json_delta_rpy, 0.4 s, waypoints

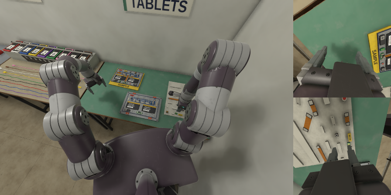R 280 -305 58, 1 1 -100, -90 44 0, 34. L 546 242 87, 1 0 -100, 50 -87 1, 94. Base. Camera 10 -15 725, 51 -11 -85, -21 -98 0

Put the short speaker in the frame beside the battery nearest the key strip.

{"right": {"position": {"x": -96.6, "y": -140.7, "z": -5.9}, "rotation": {"roll": -0.6, "pitch": 0.6, "yaw": 0.2}}, "left": {"position": {"x": -0.1, "y": -0.2, "z": 0.0}, "rotation": {"roll": 0.1, "pitch": 0.0, "yaw": 0.0}}}
